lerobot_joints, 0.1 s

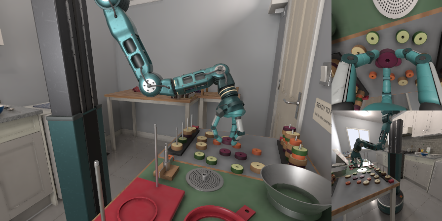R joints 1 17 88 -35 -85 -120, 503 -69 965, 1 0 -100, -43 90 0, 39, tips 0 -26 152, 25 14 152, -25 15 152. Torso joints 840. Base. Camera 337 -696 1231, -10 96 -25, 99 10 -2
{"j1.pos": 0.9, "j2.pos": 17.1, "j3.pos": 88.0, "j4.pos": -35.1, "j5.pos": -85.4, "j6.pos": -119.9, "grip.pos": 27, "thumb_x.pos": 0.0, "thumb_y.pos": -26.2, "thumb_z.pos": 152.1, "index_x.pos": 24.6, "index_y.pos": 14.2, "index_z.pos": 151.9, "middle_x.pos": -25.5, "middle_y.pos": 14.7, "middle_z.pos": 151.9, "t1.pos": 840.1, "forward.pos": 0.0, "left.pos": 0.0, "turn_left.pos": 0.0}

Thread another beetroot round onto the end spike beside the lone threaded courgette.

{"j1.pos": 0.5, "j2.pos": 17.0, "j3.pos": 88.4, "j4.pos": -35.3, "j5.pos": -85.8, "j6.pos": -119.8, "grip.pos": 17, "thumb_x.pos": 0.0, "thumb_y.pos": -4.1, "thumb_z.pos": 142.1, "index_x.pos": -2.4, "index_y.pos": -0.8, "index_z.pos": 136.9, "middle_x.pos": 2.4, "middle_y.pos": -0.7, "middle_z.pos": 136.5, "t1.pos": 840.1, "forward.pos": 2.3, "left.pos": 0.0, "turn_left.pos": 1.3}
